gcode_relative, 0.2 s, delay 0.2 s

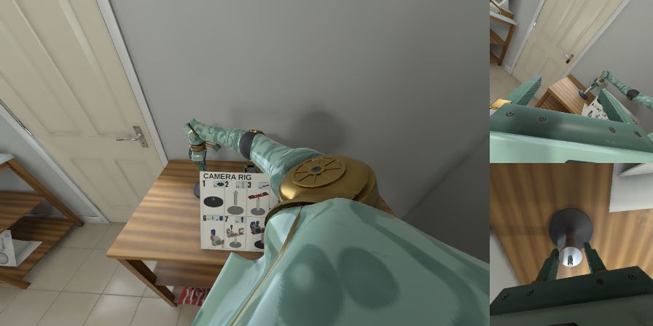R 520 -515 138, 0 0 -100, -54 84 0, 46. L 370 249 344, 68 -73 -7, -64 -64 43, 110. Base. Head -63 38. Camera 71 -77 647, 36 -70 -62, -89 -46 0

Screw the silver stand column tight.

T1 G91 G1 X0.1 Y-0.1 Z0.5 A0.0 B0.0 C23.6 S46.1
